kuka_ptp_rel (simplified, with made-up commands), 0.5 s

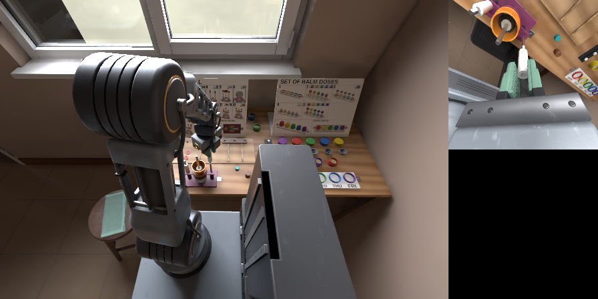R joints 99 9 133 0 38 -59, 8 -318 966, 0 0 -100, -63 -77 0, 17. Torso joints 529. Base. Head -89 54. Camera -59 93 1547, 1 -58 -81, -100 -2 0

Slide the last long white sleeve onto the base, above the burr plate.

PTP_REL {A1 0.01, A2 1.50, A3 0.29, A4 -0.02, A5 -1.79, A6 0.01}
GRIP(6.9)
